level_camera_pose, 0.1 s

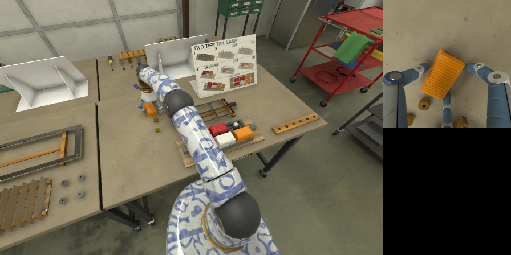R -228 674 666, -7 99 12, 89 1 46, 81, tips 0 -48 147, 42 24 146, -42 24 147. Base. Camera 1548, 0 79 61, 100 0 0
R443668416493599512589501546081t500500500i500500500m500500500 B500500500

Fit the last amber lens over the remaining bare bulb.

R443668416493599512589501546059t500512500i489494500m510494500
